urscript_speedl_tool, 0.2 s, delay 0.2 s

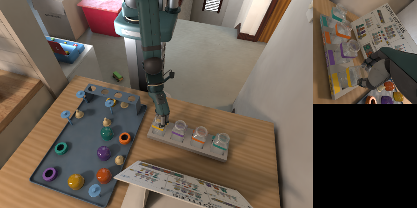R 28 689 438, -7 100 -2, 31 1 -95, 34, tips 10 22 124, 21 71 125, 4 71 125. Base. Camera 812, 1 80 60, 100 -2 0

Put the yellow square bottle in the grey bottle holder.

speedl(in_tool([0.000, 0.000, 0.000, 0.00, 0.00, 0.00]), a=5)
rq_move(196)
set_thumb([-0.045, -0.185, 0.070])
set_index([0.007, 0.120, 0.042])
set_middle([-0.003, 0.061, 0.020])
set_base([0.000, 0.000, 0.00])
